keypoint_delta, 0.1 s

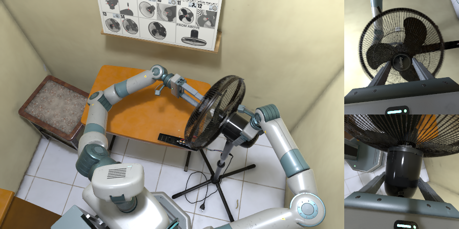R 274 1277 522, -14 98 13, 64 -1 77, 108. L 96 1271 672, 76 1 -65, 0 100 1, 77. Base. Camera 2259, -3 90 44, 100 3 0

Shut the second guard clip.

R500500499487500487512499517 L501499499501492500501512499 B500500500
